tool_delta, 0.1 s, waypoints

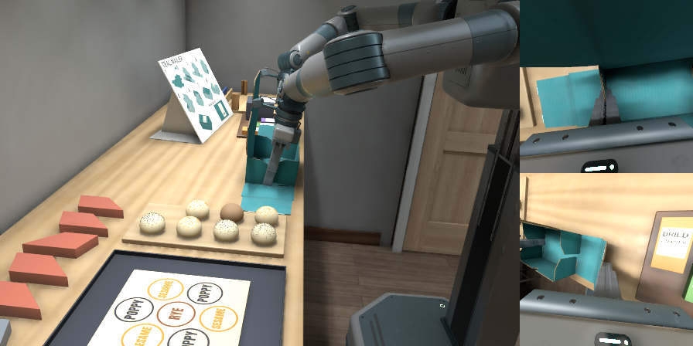R 79 443 1461, -15 87 -48, 0 48 88, 0. L 49 472 1123, -21 98 2, 7 0 100, 2. Base. Camera 489, 2 37 93, 100 -5 0

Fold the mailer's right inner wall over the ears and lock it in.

R500493526507500500500 L495499516500500500498 B500500500
